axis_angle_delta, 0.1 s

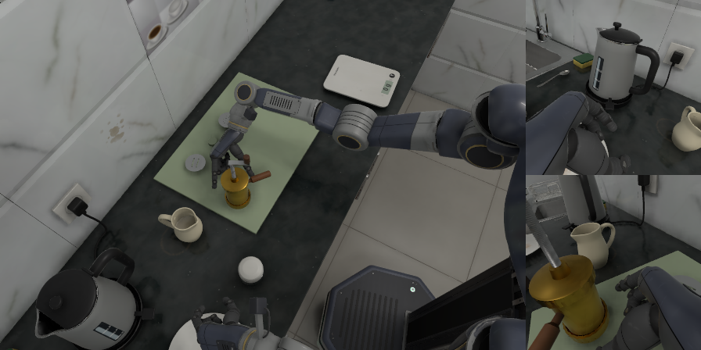R 629 -149 942, -41 58 -71, 82 58 0, 65, tips 15 -7 124, 15 101 125, 6 44 70, -10 41 61, -22 40 55. L 542 208 1054, 39 -59 -70, -84 -55 0, 22, tips 15 -21 125, 15 -72 126, 6 -43 75, -10 -40 66, -21 -39 60. Base. Camera 379 317 1881, 16 -46 -87, -96 -27 -3

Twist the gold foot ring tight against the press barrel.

right position: 0.4 -0.7 0.4; rotation: -0.90 -0.31 -0.30 0.2; gripper: 6.4; thumb: -0.1 0.0 -0.1; index: 0.0 -0.1 0.0; middle: 0.0 -0.1 0.3; ring: 0.0 -0.1 0.3; little: 0.0 0.0 0.2
left position: 0.0 0.0 0.0; rotation: -0.97 0.17 -0.16 0.1; gripper: 2.2; thumb: 0.0 0.0 0.0; index: -0.1 0.1 -0.1; middle: 0.0 0.0 0.0; ring: 0.0 0.1 0.0; little: 0.0 0.0 0.0
base: 0.0 0.0 0.0
